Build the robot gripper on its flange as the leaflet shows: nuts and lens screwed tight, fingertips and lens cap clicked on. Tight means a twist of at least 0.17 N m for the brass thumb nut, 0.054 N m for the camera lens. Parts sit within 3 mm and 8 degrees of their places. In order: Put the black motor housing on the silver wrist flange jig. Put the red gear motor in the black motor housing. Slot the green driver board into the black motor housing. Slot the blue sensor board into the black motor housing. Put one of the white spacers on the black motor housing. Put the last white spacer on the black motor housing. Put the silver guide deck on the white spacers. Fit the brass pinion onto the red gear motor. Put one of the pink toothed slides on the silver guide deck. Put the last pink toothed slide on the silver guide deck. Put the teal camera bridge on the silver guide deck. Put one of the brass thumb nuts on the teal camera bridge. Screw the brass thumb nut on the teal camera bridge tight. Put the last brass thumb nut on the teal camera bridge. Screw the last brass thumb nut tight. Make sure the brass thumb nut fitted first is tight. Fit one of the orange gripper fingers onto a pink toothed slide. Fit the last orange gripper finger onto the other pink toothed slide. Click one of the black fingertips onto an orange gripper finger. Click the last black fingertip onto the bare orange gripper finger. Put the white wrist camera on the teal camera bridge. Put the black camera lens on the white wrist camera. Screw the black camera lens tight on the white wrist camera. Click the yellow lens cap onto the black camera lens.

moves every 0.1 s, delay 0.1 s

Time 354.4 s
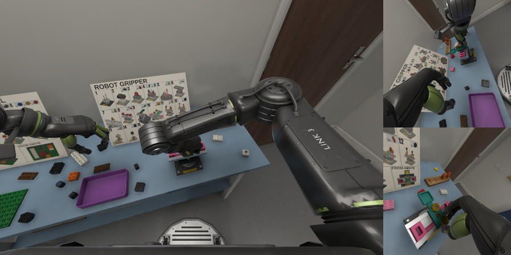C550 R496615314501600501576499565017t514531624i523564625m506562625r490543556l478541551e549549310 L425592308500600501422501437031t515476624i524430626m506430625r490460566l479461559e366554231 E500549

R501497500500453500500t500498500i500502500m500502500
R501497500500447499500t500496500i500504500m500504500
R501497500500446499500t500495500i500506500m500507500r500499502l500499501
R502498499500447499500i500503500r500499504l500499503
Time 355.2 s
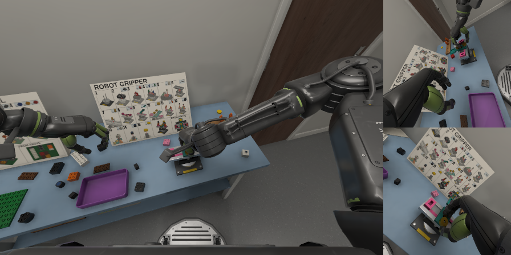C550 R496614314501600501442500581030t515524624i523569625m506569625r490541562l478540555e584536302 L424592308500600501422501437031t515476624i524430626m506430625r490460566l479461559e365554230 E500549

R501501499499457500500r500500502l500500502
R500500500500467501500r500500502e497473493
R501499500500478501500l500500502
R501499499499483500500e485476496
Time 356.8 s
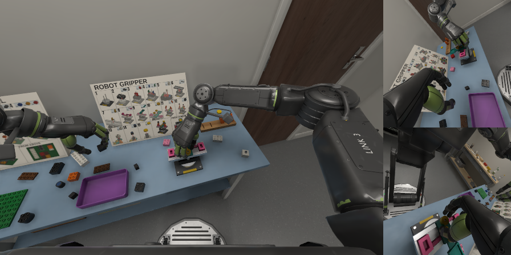C550 R496615314499600499442499419029t515525624i523569625m507569625r490540566l478539559e575553307 L424592308500600501422501437031t515476624i524430626m506430625r490460566l479461559e365554230 E500549

R501498499500450499500
R501499500501456499500e459496502
R501500499501468499500
R501500500501484498500
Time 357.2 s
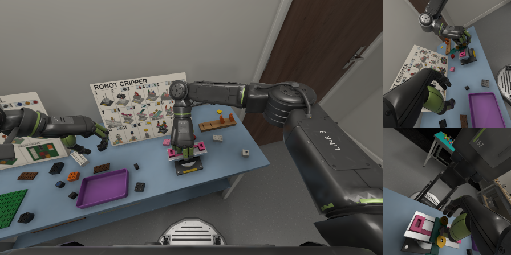C550 R496615314498600498512498401029t515525624i523569625m507569625r490540566l478539559e557554310 L425592308500600501422501437031t515476624i524430626m506430625r490460566l479461559e366554230 E500549

R502500500
hold
hold
Rt500504500i500495500m500496500
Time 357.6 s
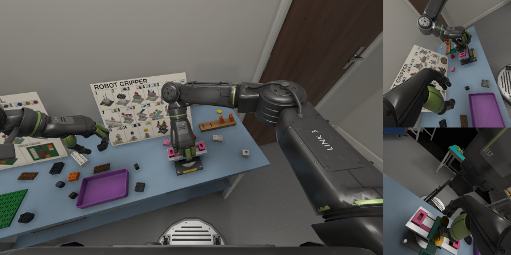C550 R496615315500600498526498403029t515525624i523569625m507569625r490540566l478539559e553553310 L425592308500600501422501437031t515476624i524430626m506430625r490460566l479461559e366554230 E500549

hold
Rt500504500i500495500m500496500
Rt500504500i500497500m500496500
Rt500501500i500499499m500499500
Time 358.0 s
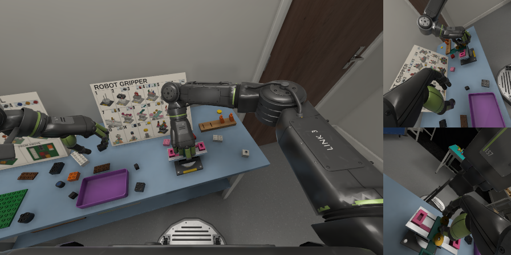C550 R496615315501600499526498403021t515529624i524564626m507565625r490540566l478539559e553553310 L425592308500600501422501437031t515476624i524430626m506430625r490460566l479461559e366554230 E500549

Rt500506499i500496499m500498499r500500499
Rt501513496i499492498m499495498r500500497l501500498
Rt502518494i499490497m499492497
R501499499501510501500i498490497r500500497l501501497
R502499499501531501500t502518494i498488496m500491496r500500497e524500501
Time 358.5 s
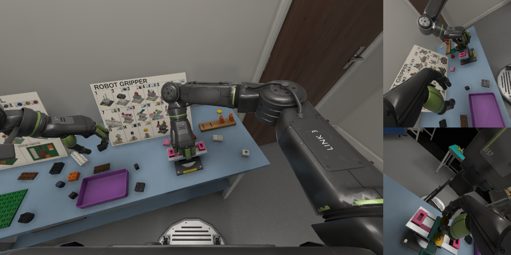C550 R496615315501600499526499403017t515532624i524563625m506563625r490540563l479539558e553553310 L425592308500600501422501437031t515476624i524430626m506430625r490460566l479461559e366554230 E500549

R502499499500547501500t502519493i498487496m500490496l501500498
R502499499500552501500t502521493r500500497l500500498
R502499500501553501500t503524491i497486495m500489495l500500498e548498493
R502499500501554500500t504524491r500501497l500500498e547492489
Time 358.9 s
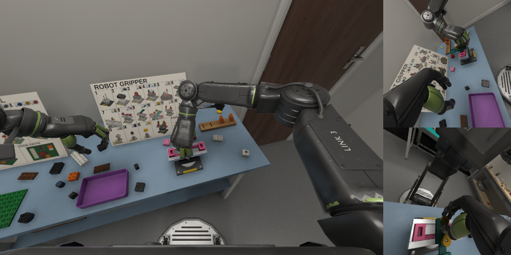C550 R496615315500600499458499409015t514532624i525562625m506563624r490540560l479540555e573553308 L425592308500600501422501437031t515476624i524430626m506430625r490460566l479461559e365554230 E500549

R501500500500553501500t504523491r500501497l500501498e542485487
R501500500501553501500t504522492i498487496m499489496l500501498
R501499500501547501500t503521493m499491497r500501498l500501498e526471487
R501499500501536501500
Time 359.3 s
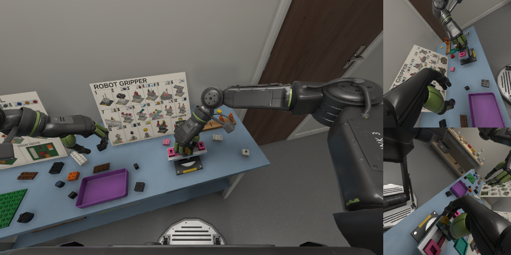C550 R496614315500600500406500466015t515532624i524562625m506562624r490541557l478541552e588544302 L424591308500600501422501437031t515476624i524430626m506430625r490460566l479461559e365554231 E500549

R501499501501527501500t502518494i497488496m500492497r500501499e500466494
R500499501501525501500t502515495i497490497m501494497r500502499
R500499501501524500500t501513496i498491497m501495498
R501499501501521500500t500513496i498492498m500496499e477458494
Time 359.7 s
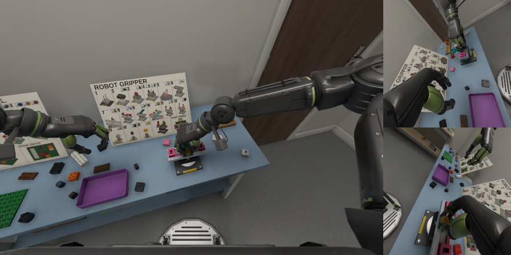C550 R496615314499600500400499507016t516531624i524562625m506561624r490543556l478541551e585528300 L424592308500600501422501437031t515476624i524430626m506430625r490460566l479461559e365554231 E500549

R501499501501519500500e485475496
R501499500500517500500
R501499501500517501500t500513496m500497498e515523503
R501499501501517501500t500512496e519532504
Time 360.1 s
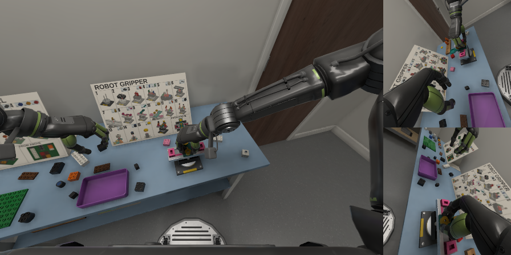C550 R497615314499600500406500534016t515531624i524562626m506562625r490543556l478541551e585526299 L424592308500600501422501437031t515476624i524430626m506430625r490460566l479461559e366554231 E500549

R501499501501518500500t500511497i499493498
R501499501501525499500t501513496i499492497
R501499501501537500500t501517495i498490497m500494498
R501499501501546501500t502519493i498489496
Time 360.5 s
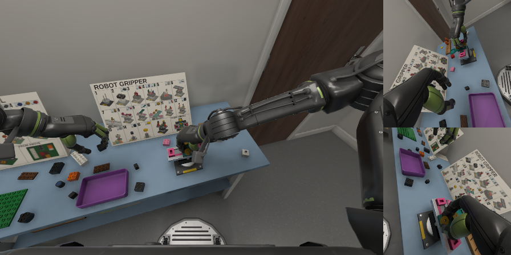C550 R496615314500600500423500563017t515530624i524562626m506562624r490543556l478541551e586537302 L424592308500600501422501437031t515476624i524430626m506430625r490460566l479461559e365554231 E500549

R501499501501551501500t502521493i498489496m500493497e463514516
R500498501501553500500t502520493
R500498500500554500500e446510513
R500498500500554500500t502519494i498491497m500495498e447507509
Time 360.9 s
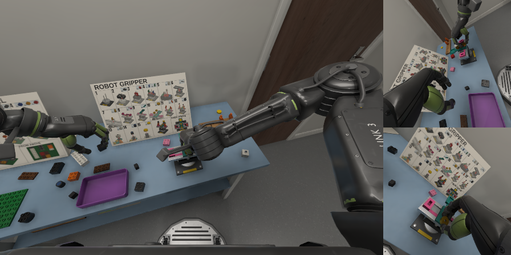C550 R496615314500600500488500599016t514530624i524561625m506561624r490543556l478541551e568544309 L424592308500600501422501437031t515476624i524430626m506430625r490460566l479461559e365554231 E500549

R500498500501553500500e451505505
R500498499501551499500t504518494e454500501
R501498499500545499500t505517495
R501498499500534499500i498492498e479517500
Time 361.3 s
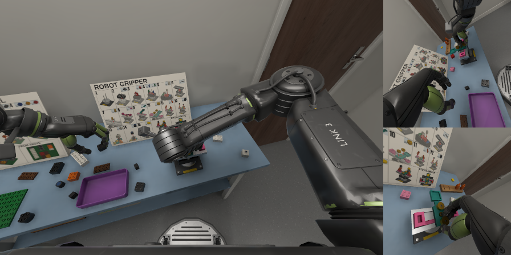C550 R496615314500600501553499585016t513531624i524561625m506562625r490543556l478541551e554544310 L424592308500600501422501437031t515476624i524430626m506430625r490460566l479461559e366554231 E500549

R501498499500518500500
Rt505516495i498492497
Rt505515496m500495498
Rt505514496i499492497
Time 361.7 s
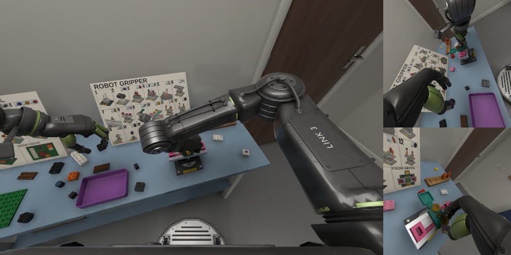C550 R496615314500600501577499564016t514531624i523562626m506562625r490543556l478541551e549549310 L425592308500600501422501437031t515476624i524430626m506430625r490460566l479461559e366554231 E500549

R500498499500492499500t503509498i499495499m500497499e501490500
R500497500500471499500t500501500i500499500m500499500e510476499
R501497500500454500500t499498500i500501500m500502500
R501497500499448500500t499496500i500504500m500504500
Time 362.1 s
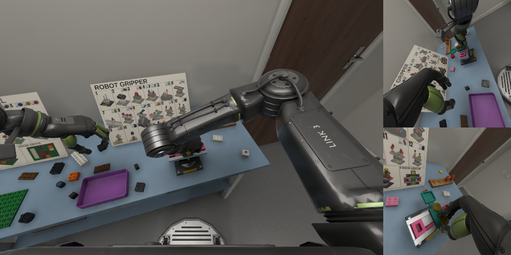C550 R496615314501600501556499583018t514529624i524562626m506563625r490543556l478541551e554543309 L425592308500600501422501437031t515476624i524430626m506430625r490460566l479461559e366554231 E500549

R501497500499447499500t500496500i500507500m500506500r500499501l500499501
R502498499500447499500t500496500r500499502l501498503
R503499499500446500500t501497500i500503500r500498506l501498505e551491488
R503499499500446500500r500499504l500499503
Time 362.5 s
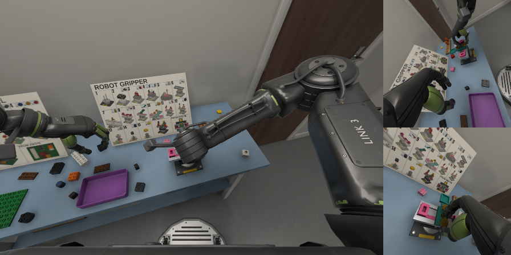C550 R496615314501600501480499598029t514524625i524569626m506569625r490542557l478540553e574538306 L425592308500600501422501437031t515476624i524430626m506430625r490460566l479461559e366554230 E500549

R502499499500448500500t501501500r500498506l500500502e542490484
R502500499499452499500r500499505l500500502
R501501499499456499500e510475489
R500500499499466501500
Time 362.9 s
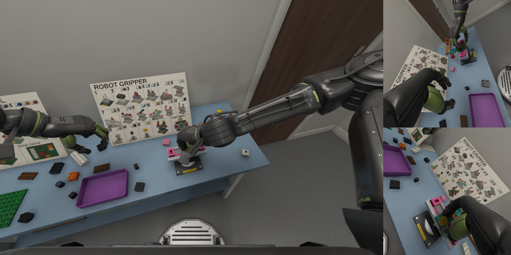C550 R496614314501600501419500558029t515524624i524569626m506569625r490540564l478539556e585530300 L424592308500600501422501437031t515476624i524430626m506430625r490460566l479461559e365554230 E500549

R500499499500476501500r500500501l500500502
R501499499500482501500
R502499500500484500500e491488499
R501500500500484500500l501500501e504510503
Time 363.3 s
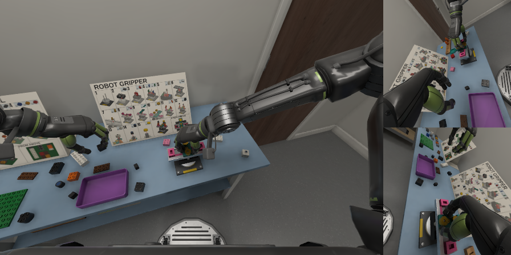C550 R496614314499600501403499526029t515525624i524569626m506569625r490540566l478539559e582522298 L424592308500600501422501437031t515476624i524430626m506430625r490460566l479461559e365554230 E500549

R501500499499484500500
R502501499499481500500e521546506
R502500498500472500500e518561507
R502500498500465500500e508561507
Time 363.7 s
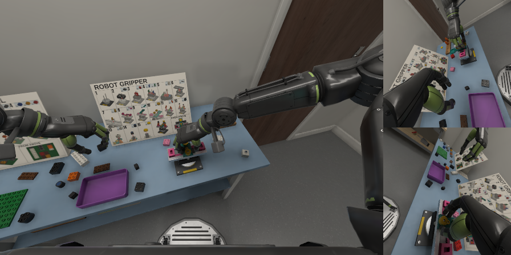C550 R496615315499600500400499499029t515525624i524569626m506569625r490540566l479539559e589541301 L424592308500600501422501437031t515476624i524430626m506430625r490460566l479461559e365554230 E500549

R502500499500460500500
R501500499500453499500
R500499499500448499500 L500499499
R500499499499447500500
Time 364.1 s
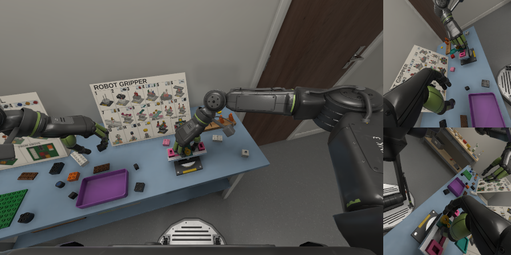C550 R496615315499600500421499439029t515525624i524569626m506569625r490540566l479539559e580556306 L424592308500600501422501437031t515476624i524430626m506430625r490460566l479461559e365554230 E500549

R500499499500447499500e450505512
R501498499501447499500e447496510
R501498499500450499500e451490506
R501499499500455499500
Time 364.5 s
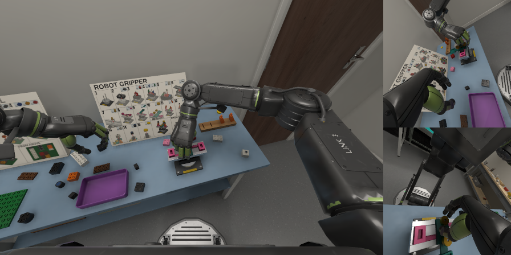C550 R496615314498600498487498401029t515525624i524569626m506569625r490540566l479539559e561556310 L424592308500600501422501437031t515476624i524430626m506430625r490460566l479461559e366555230 E500549

R501500499501467499500
R501499500502484499500
hold
hold
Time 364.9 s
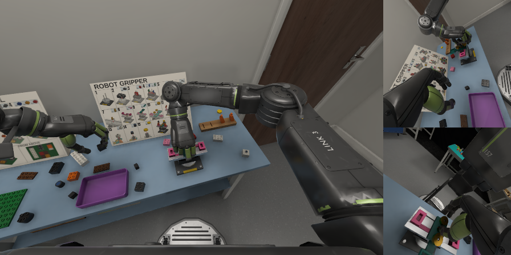C550 R496614315500600499526499403029t515525624i524569626m506569625r490540566l479539559e554555310 L425591308500600501422501437031t515476624i524430626m506430625r490460566l479461559e366554231 E500549

hold
Rt500505500i500494500m500495500
hold
Rt500505500i500494500m500495500
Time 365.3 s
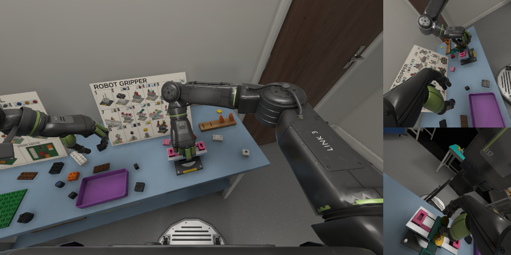C550 R496614315500600499526499403024t515527624i524566626m506567625r490540566l479539559e553555310 L425592308500600501422501437031t515476624i524430626m506430625r490460566l479461559e366554230 E500549

R501499500t500502499i500498499m500500499
Rt501508497i499495498m500497498r500500499l500500499
Rt501515495i499491497m500493497r500500497l500500497
R501499499500510500500t502517495i498490497m500492497e506498500
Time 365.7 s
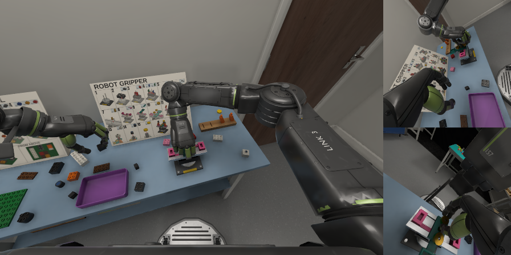C550 R496615315500600499526499403017t515532623i524564625m506564624r490540565l479539558e553555310 L425592308500600501422501437031t515476624i524430626m506430625r490460566l479461559e366554231 E500549

R502499499500531500500i498489497m500492497r500500497
R502499499501547501500t502517495m499492497r500500497l501501498e538501499
R502499499501552501500t502518494i498488496m499491497l501501498
R502499499500553501500t502521492i498487495m499490496r500500497l501501498e548499492
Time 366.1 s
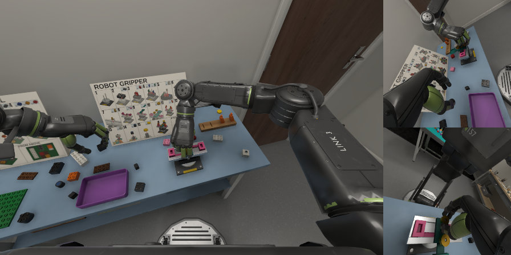C550 R496615315500600500466500406016t515533623i524564625m506564624r491540561l479540555e568555309 L425592308500600501422501437031t515476624i524430626m506430625r490460566l479461559e365554230 E500549

R501499499500553501500t502522491i498486495m500489495r499500497l500500498
R501499500501553501500m500489496l500500498e544488487 Le500500500
R501499500501552501500r500501497l500500498
R501499500501547501500e525472488
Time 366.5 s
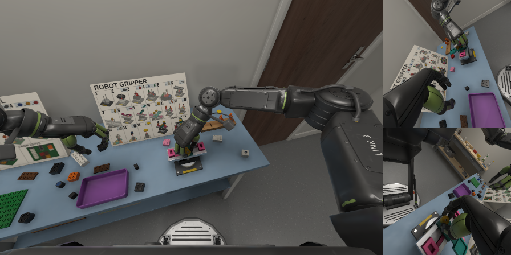C550 R496615315500600500410500457015t515533623i524563625m506563624r490540558l479540553e586551303 L424592308500600501422501437031t515476624i524430626m506430625r490460566l479461559e365554230 E500549

R500499501501537501500e513465491
R500499501501529501500r499501499l500501499
R500499501501526501500
R500499502501525500500
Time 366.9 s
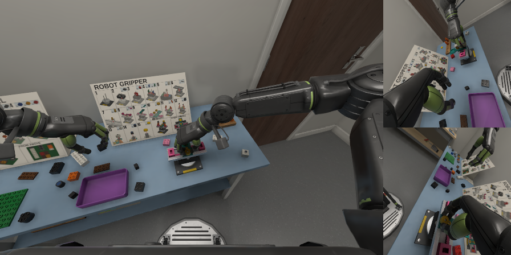C550 R496615314499600500400499504015t516532623i524563625m506562624r490541556l479541551e589536300 L424592308500600501422501437031t515476624i524430626m506430625r490460566l479461559e365554231 E500549

R501499502501523500500t501523491m500491496r500502499e489473497
R501499501501521500500e499495499
R500499501501521500500e507517502
R501499502501522501500e510530503
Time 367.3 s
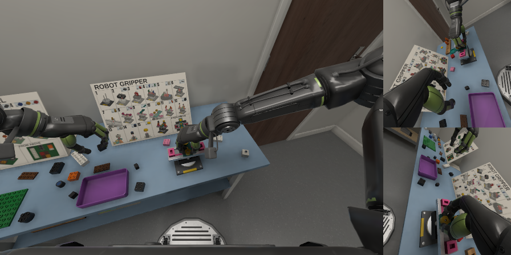C550 R497615314500600500407500536015t515532623i524562625m506562624r490543556l478541551e588533300 L424592308500600501422501437031t515476624i524430626m506430625r490460566l479461559e365554231 E500549

R501499502501524500500e507532504
R501499502501533500500t502522492i497488496l500501500
R501499502501542500500
R500498502501548500500
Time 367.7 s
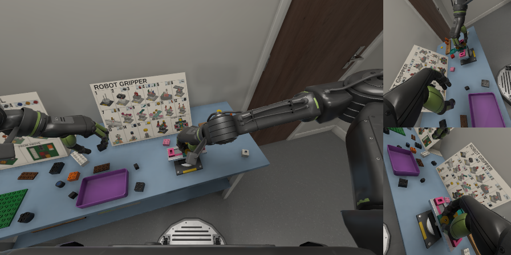C550 R496615314499600500434500575015t516532624i524563625m506562624r490543556l478542551e587545303 L424592308500600501422501437031t515476624i524430626m506430625r490460566l479461559e365554231 E500549

R500498502501552500500t501521492i498488496m500492496e456511517
R500498502501554500500
R501498502502554500500e446513512
R501498501501554499500e447505508
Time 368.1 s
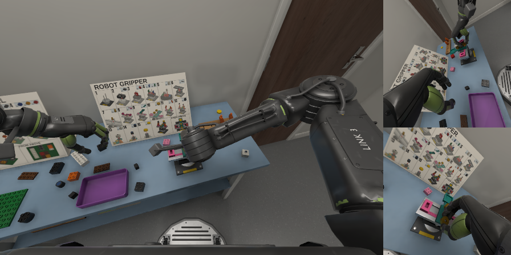C550 R496615314499600500505500600016t514531624i524561625m506562624r490543556l478542551e568551309 L424592308500600501422501437031t515476624i524430626m506430625r490460566l479461559e365554231 E500549

R501498500501553499500t503523492i498490497m500493497e445486503
R501497500501549499500e451478499
R501497500501542499500
R502497500500528499500
